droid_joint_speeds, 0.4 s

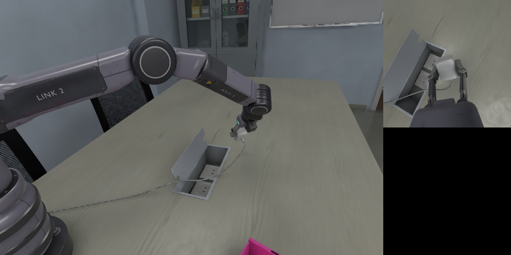R joints 2 75 49 47 57 -113, 634 101 869, 15 61 -78, 99 -14 9, 35. Camera 256 -450 1237, 32 83 -46, 92 -39 -7

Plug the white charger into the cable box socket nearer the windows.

[-0.18, -0.44, 0.76, -0.72, -0.06, -0.70, 0.72]
